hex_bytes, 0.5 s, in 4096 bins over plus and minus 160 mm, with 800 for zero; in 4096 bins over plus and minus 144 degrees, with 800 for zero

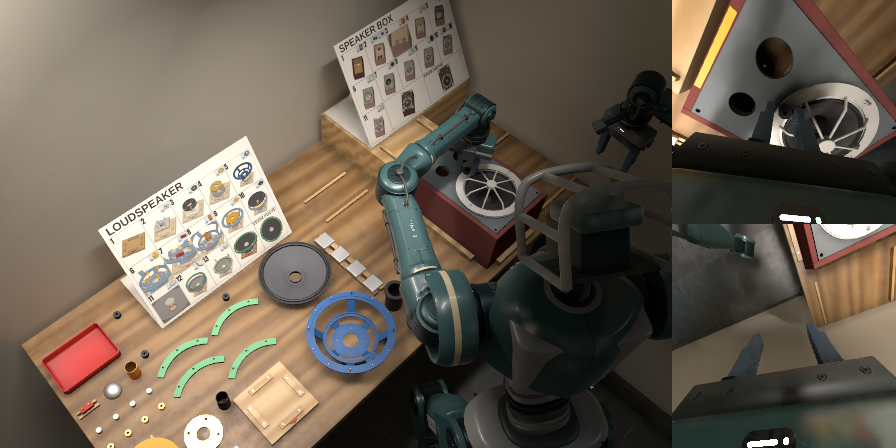R 638 1116 999, 1 100 -1, -55 1 83, 62. L 336 1266 1099, 2 100 1, 94 -2 -34, 26. Base. Camera 1430, 0 81 59, 100 0 0

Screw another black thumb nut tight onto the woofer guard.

80080080080080080070B6E475452A8018017CDC42800800800
